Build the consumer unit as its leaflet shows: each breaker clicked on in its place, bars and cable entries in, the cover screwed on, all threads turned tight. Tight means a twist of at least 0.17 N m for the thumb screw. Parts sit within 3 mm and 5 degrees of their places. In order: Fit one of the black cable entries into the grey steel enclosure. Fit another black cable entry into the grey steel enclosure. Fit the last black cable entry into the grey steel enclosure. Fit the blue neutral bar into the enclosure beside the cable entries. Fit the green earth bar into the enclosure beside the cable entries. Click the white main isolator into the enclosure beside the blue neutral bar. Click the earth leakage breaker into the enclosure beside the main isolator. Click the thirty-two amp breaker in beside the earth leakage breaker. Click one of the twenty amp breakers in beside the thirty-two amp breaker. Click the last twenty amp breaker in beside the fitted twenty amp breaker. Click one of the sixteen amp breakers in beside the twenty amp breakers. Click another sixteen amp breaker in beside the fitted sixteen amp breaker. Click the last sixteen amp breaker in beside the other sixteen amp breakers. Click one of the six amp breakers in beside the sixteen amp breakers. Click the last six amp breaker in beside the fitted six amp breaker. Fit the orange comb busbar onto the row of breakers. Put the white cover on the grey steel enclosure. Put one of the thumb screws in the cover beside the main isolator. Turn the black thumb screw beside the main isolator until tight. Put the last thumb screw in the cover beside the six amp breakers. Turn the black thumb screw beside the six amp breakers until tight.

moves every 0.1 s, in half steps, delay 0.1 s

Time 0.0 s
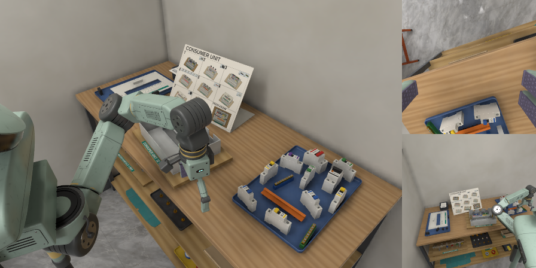C540 R495656375500600500465500594120e435630433

hold
R501502510500494500500
R501506524500486500500
R505514551500472500500
R508520579500456500500
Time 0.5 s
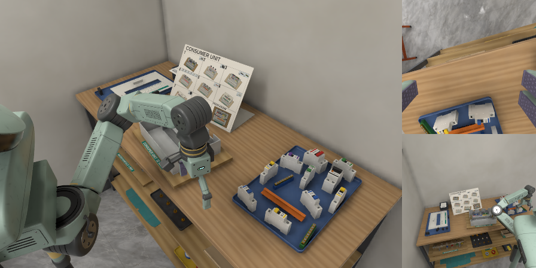C540 R495657378500600500458500591120e433630434

R510526600500444500500
R509528610500438500500e440508514
R508528613500436500500
R510528614502436500500
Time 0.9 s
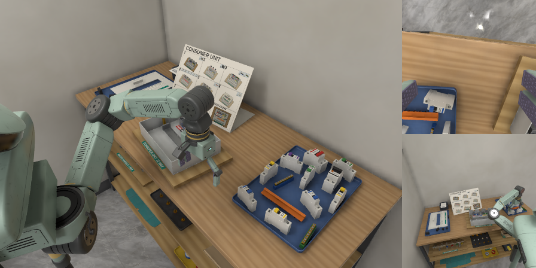C540 R497662401500600499424500565120e422633437

R510530612502436500500
R510530614502436498500
R510528612502438498500
R511526606502440500500
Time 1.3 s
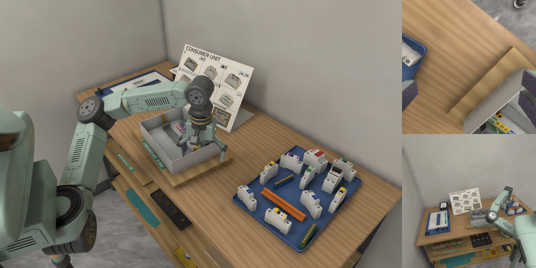C540 R499669425500600499403500523120e415635439

R509520585502452500500
R506512553502470498500
R503506528502484498500
R501502510502494500500
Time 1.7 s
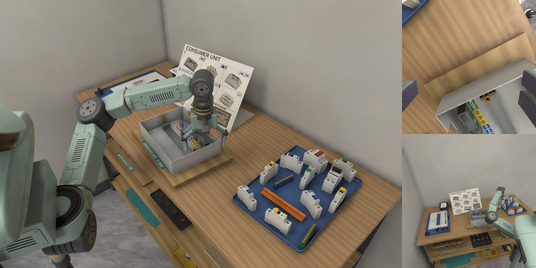C540 R500673441500600499400500491120e414636439

hold
hold
hold
hold
B501500503
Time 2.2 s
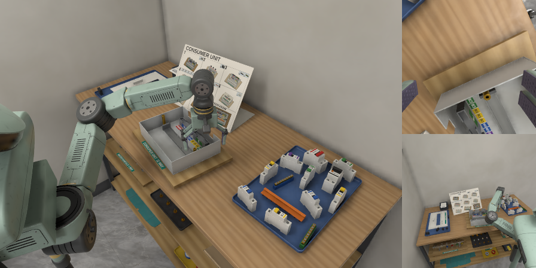C540 R500673442500600500400500490120e414636439

B505501510
B510502520
B516504531
B520505540
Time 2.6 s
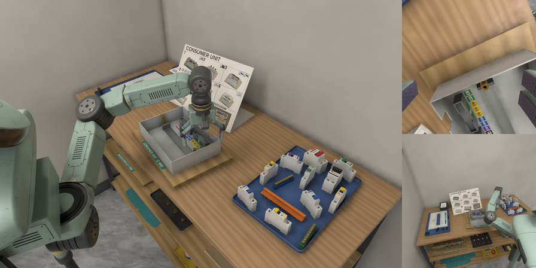C540 R498673449500600500401500486120e412636442

B524506549
B528507557
B531508563
B534508567
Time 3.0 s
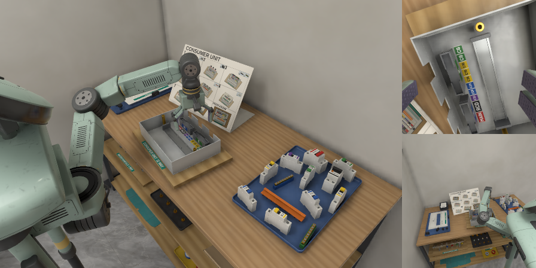C540 R488673476500600500404500471120e405636455

B535509571
B537510576
R500502502 B537510576
B537510576
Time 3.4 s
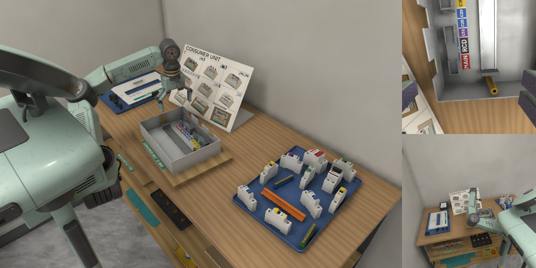C540 R466673512500600500413500450120e390636472

B537510575
B536510574
B534509569
B531508562
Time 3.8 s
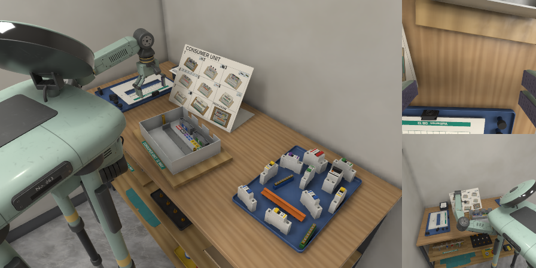C540 R436673542500600500427500432120e371636486

B528507556
B524506549
B519505540
B515503531
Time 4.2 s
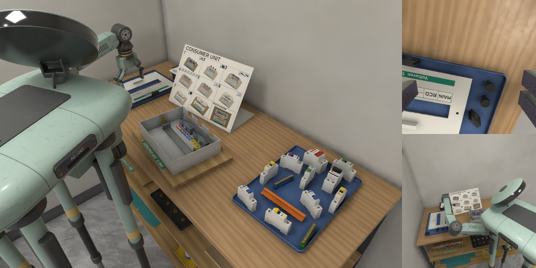C540 R411673559500600500439500421120e355636493

B511502522
B506501511
hold
hold
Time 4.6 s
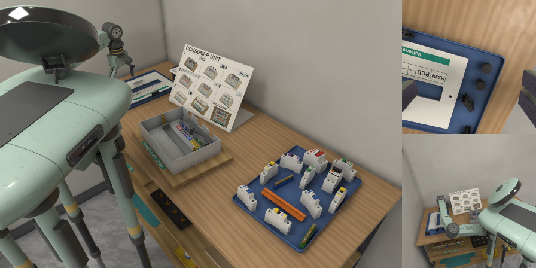C540 R402673564500600500444500417120e348636496

hold
hold
hold
hold
R513498507500486500460
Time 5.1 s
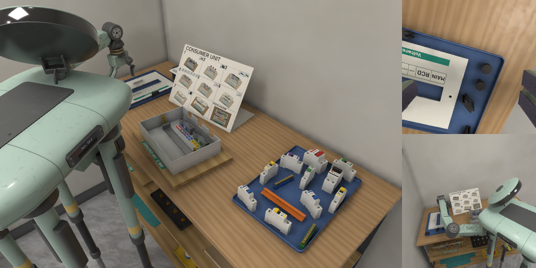C540 R402673563500600500443500418120e348636496

R528496519500468500460
R547494531500444500460
R564492543500422500460
R573492550502412500460
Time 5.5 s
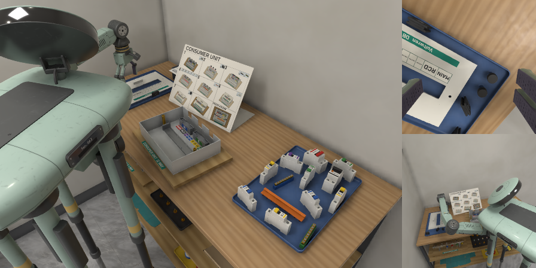C540 R410672568500600499472499404107e353634499

R575492550502410500460
R573494548502410500460
R570500546502412500460
R556518538502428500500
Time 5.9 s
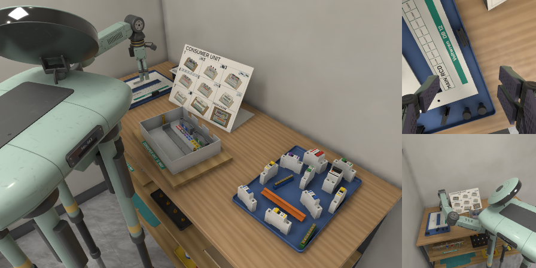C540 R426670579499600499538500407071e370629509

R545540531502444498500
R526568519502470498500
R511584507
R502572500
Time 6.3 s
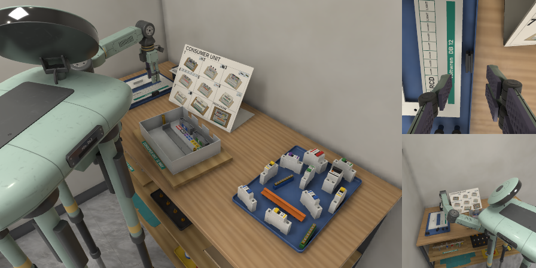C540 R434682585500600500567500426044e378631515

R500544500
R498520500
hold
hold
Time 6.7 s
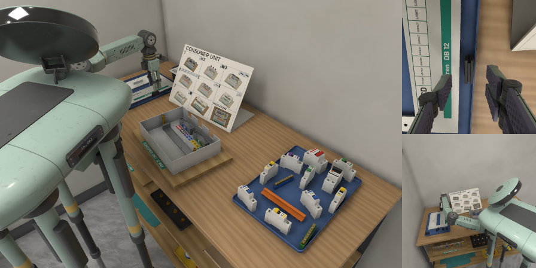C540 R434690585500600500567500426045e376636516

hold
R502510500500500500479
R502524500
R500536500
R500540498
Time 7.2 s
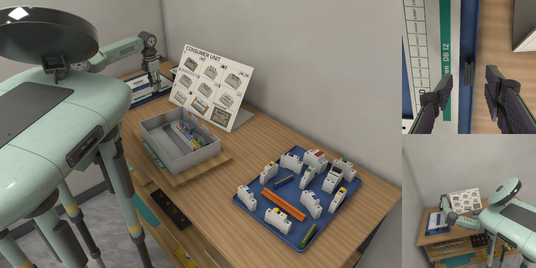C540 R434693585500600500567500426039e376637516

R502536498500502500500
R500526500
R500512500
hold
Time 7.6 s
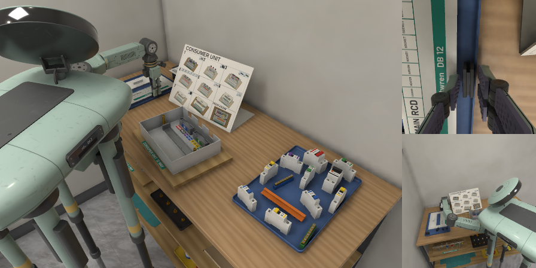C540 R434700585500600500566500425024e374640517

R500500500
R500500500500500500488
hold
R500500500
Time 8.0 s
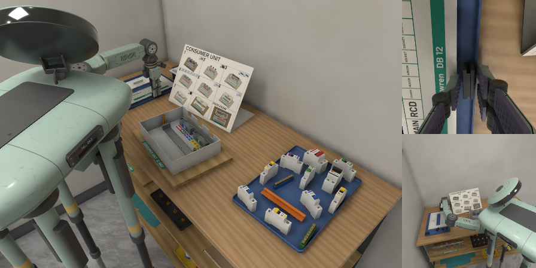C540 R434701585500600500566500425019e374640517

hold
hold
hold
R500500500500500500497
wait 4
R500486500500500500493
R500466500500500500493
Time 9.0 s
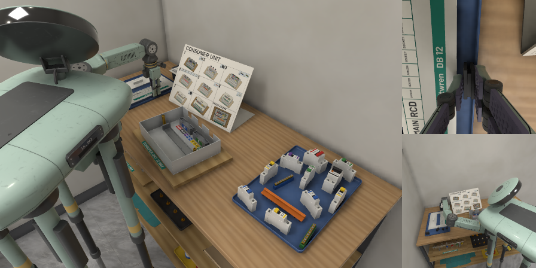C540 R434701585500600500566500425013e374640517

R500432500500500500493
R502410496500498500500
R516406478500488500500e511464489
R533418455500474500500e507472491
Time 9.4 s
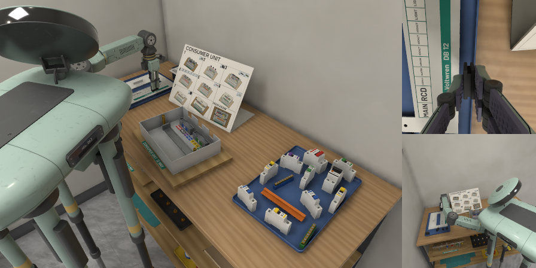C540 R435687584500600500567500426013e376635516

R550450431498460500500e499482490
R561484414498450500500e494494495
R568500407498444500500e496500500
R571502403498442500500e502504502
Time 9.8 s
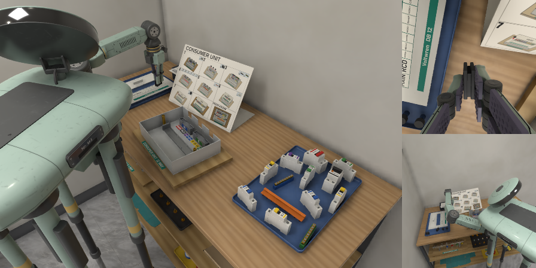C540 R444676571500600501584500446013e376630513

R571502403498444500500e510504505
R569502403498444500500e517504510
R568500405498444500500e525502513
R568502405498444500500e533504516
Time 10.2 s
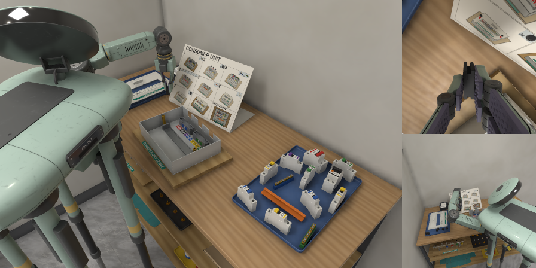C540 R460676550500600501599500486013e378630514

R573502403498444498500e541500516
R568502407498446498500e544500517
R564500408498446500500e552506520
R557502420500452500500e552506518
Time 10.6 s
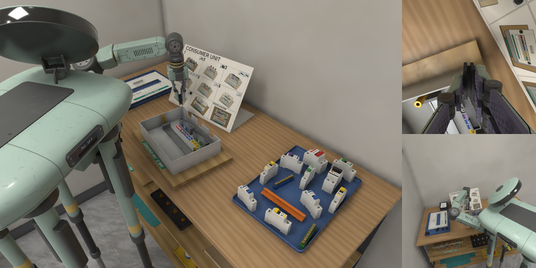C540 R475676529500600500596500528013e386630518

R542506442500466500500e539500510
R523510468498480500500
R509510487
R502504496
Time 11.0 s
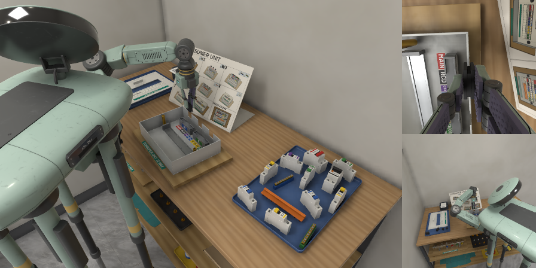C540 R484677516499600500586500552013e395630520

hold
hold
R500506502500498498500
R498512502
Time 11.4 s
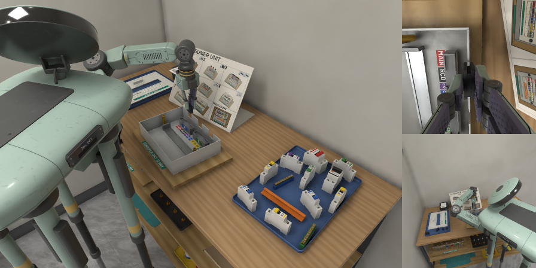C540 R484678515500600500585500552013e395630520

R498516504
R498516504
R498522502
R500526500
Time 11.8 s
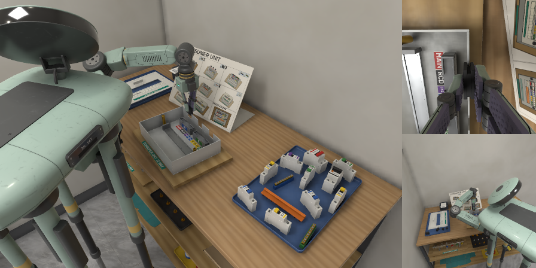C540 R484681516501600500585500553013e394632520

R500526500500498500500
R500522500
R500518500
R500514500
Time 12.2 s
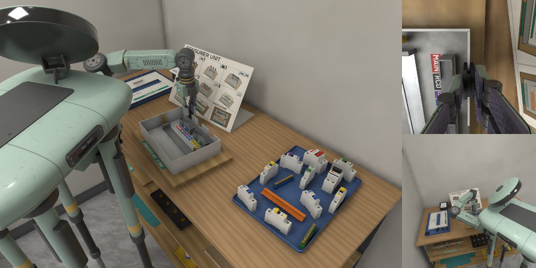C540 R484687516501600499584500554013e393633521

hold
hold
R500500500500500500515
hold
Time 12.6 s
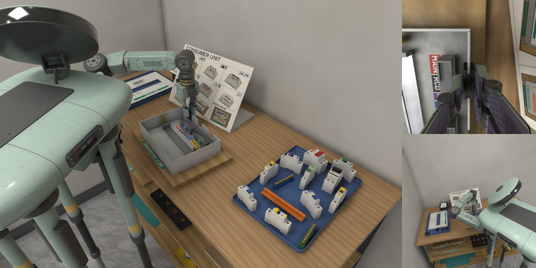C540 R484688516501600500584500554013e393634521

hold
R500500500
R500498500
R500484502
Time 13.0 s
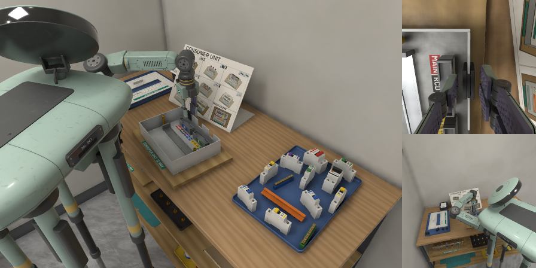C540 R484688516501600500584500554028e393634521

R493470505498500500516
R466464521500492500500
R436466537500482500500
R416478551500476500500e424504476
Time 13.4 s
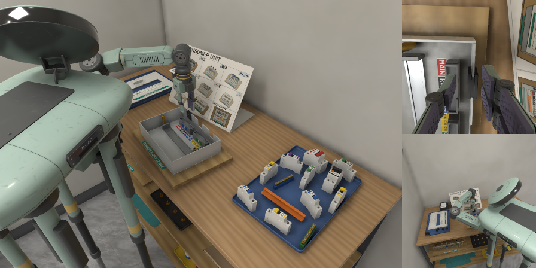C540 R479682519501600500582500557037e390632520

R405494560500474502500
R399504564500472502500
R399504562500472500500
R397502562500472500500
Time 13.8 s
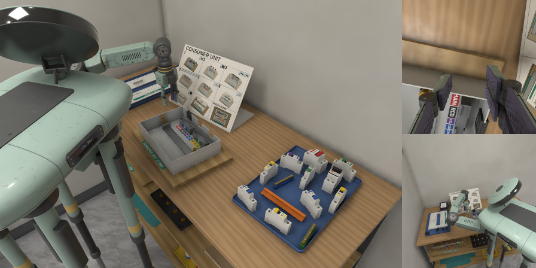C540 R458680532501600499569500573044e373634514

R399502562500474502500e437516465
R401504560500474502500e447518468
R403504560502472502500
R403504560502474502500
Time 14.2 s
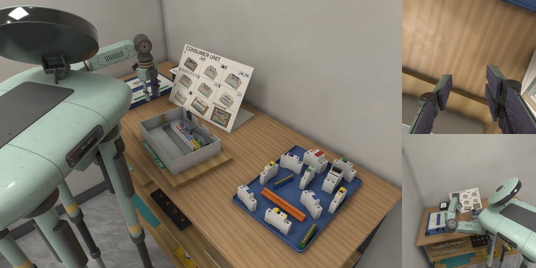C540 R436681545501600499552500585044e358637505

R399504562500474502500
R399504562500472500500
R399502562502472500500
R401502562502474502500
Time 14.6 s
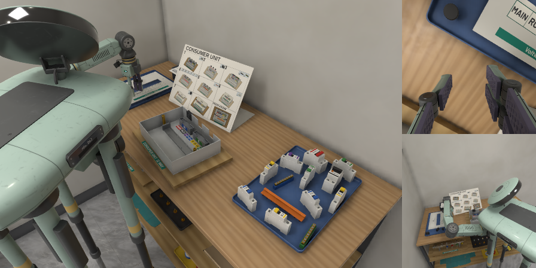C540 R413682559501600499533500594044e350639499

R403502560500474502500e489510493
R401504562502472502500e492512497
R403506560502472502500
R410516557502474502500
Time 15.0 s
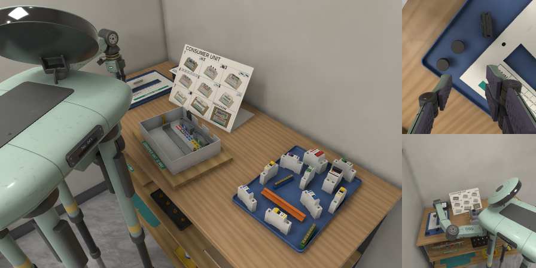C540 R392682572501600499513500599044e347641496

R424528550502478502500
R454536531502488500500
R485534512502496500500
R500520502
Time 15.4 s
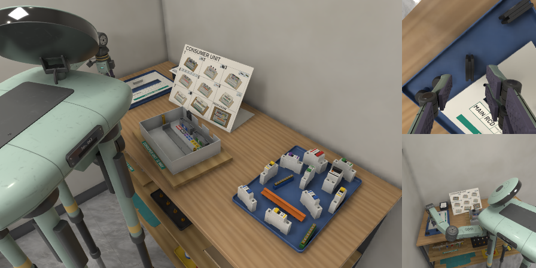C540 R378688580501600500500500600044e347644498

R502506500
hold
hold
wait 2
R502512500500500500480
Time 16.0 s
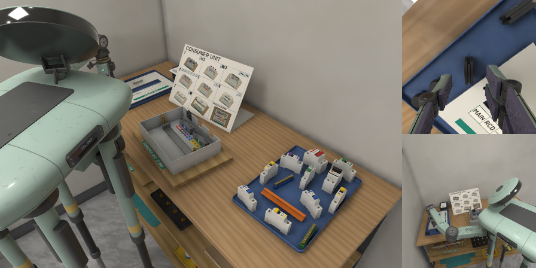C540 R378690581500600500500500600044e346645497

R502524500
R500536500500498500500
R500540500
R502536500
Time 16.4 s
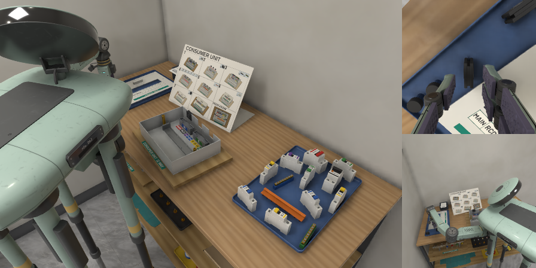C540 R378694581500600500500500600031e345647497

R502526500
R500514500
hold
hold
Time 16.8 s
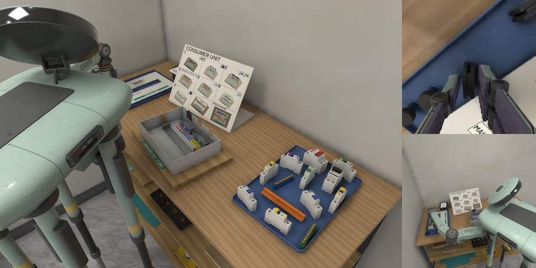C540 R378700581500600500499500600024e344650497

R500500500500500500487
hold
hold
hold
hold
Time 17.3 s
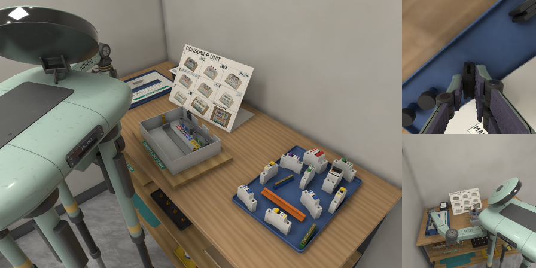C540 R378700581500600500499500600014e344650497

hold
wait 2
R500482500500500500493
R502458498500500500493
R513428491500500500493
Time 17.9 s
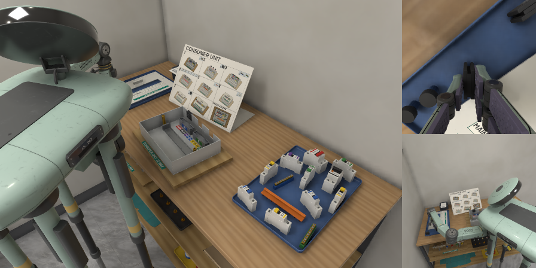C540 R378698581500600500499500600013e345649497

R530406479498502500500
R557416460500512502500
R580442444500524500500
R596468432498528500500e502486496
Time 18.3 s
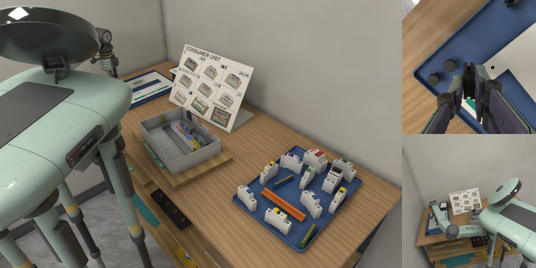C540 R387680574500600501506499600013e347640496

R602486428498526500500
R606496425498526500500
R606498425498526498500
R608496425498528498500
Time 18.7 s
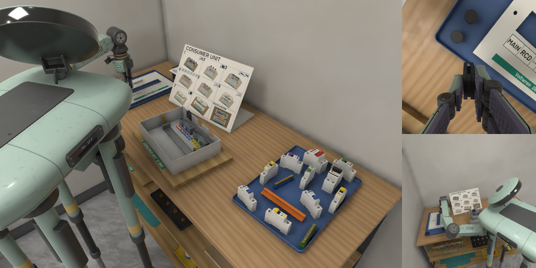C540 R410677558499600501525500597013e348637495

R604496427498526498500
R606496425498526498500e533492530
R604498427498526500500e541492534
R606498425498526500500e550486537
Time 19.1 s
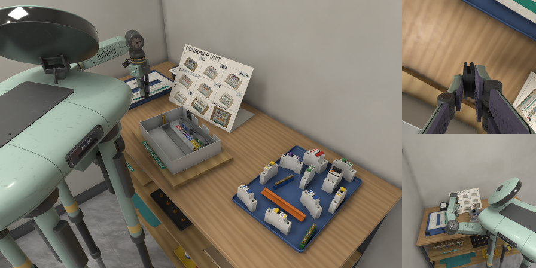C540 R432676542500600500544500590013e353634500

R605496425498526498500e557484536
R606494425498526498500e566482537
R604496429500526500500e574480538
R604496429500526498500e584492543
